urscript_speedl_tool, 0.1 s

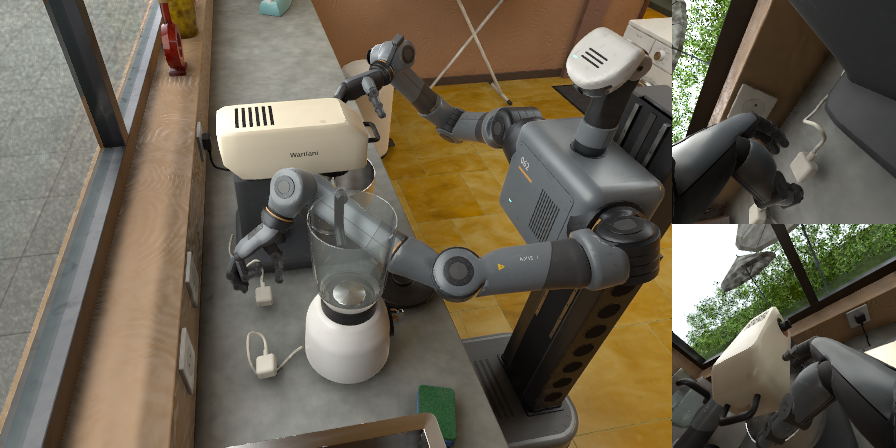R 51 541 982, -2 39 -92, -100 7 5, 96, tips 17 -13 122, 29 106 124, 6 107 125, -18 107 121. L -152 752 653, 16 93 -34, 98 -11 16, 56, tips 17 -10 123, 27 -83 125, 6 -83 124, -13 -40 67. Camera 829, 1 67 74, 100 -1 0

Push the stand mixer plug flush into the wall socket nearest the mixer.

speedl(in_tool([0.000, 0.000, 0.000, 0.00, 0.00, 0.00]), a=5) # right
rq_move(0) # right
set_thumb([0.000, 0.000, 0.000]) # right
set_index([0.000, 0.000, 0.000]) # right
set_middle([0.000, 0.000, 0.000]) # right
set_ring([0.000, 0.000, 0.000]) # right
speedl(in_tool([0.016, -0.008, 0.066, -0.12, -0.01, 0.04]), a=5) # left
rq_move(124) # left
set_thumb([0.000, 0.068, 0.000]) # left
set_index([0.000, -0.017, 0.000]) # left
set_middle([0.000, -0.017, 0.000]) # left
set_ring([0.000, 0.000, 0.000]) # left
